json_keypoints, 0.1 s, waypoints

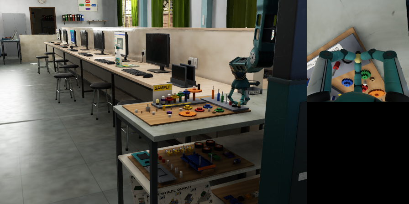R 389 -133 814, -1 -1 -100, -52 85 0, 15, tips 0 -15 137, 14 8 137, -15 8 137. Base. Camera -960 968 1241, 89 -38 -24, -40 -92 0
{"arm": {"points": [390.1, -132.8, 933.8, 398.6, -148.6, 813.8, 380.1, -118.4, 813.8], "thumb": [0.0, -15.1, 137.0], "index": [13.9, 8.0, 137.2], "middle": [-14.6, 8.4, 137.2]}, "base": [0.0, 0.0, 0.000]}

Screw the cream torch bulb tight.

{"arm": {"points": [388.6, -132.2, 933.0, 390.6, -142.4, 813.0, 387.2, -122.2, 813.0], "thumb": [0.0, -9.3, 131.6], "index": [4.9, 3.0, 129.0], "middle": [-4.5, 2.4, 129.1]}}
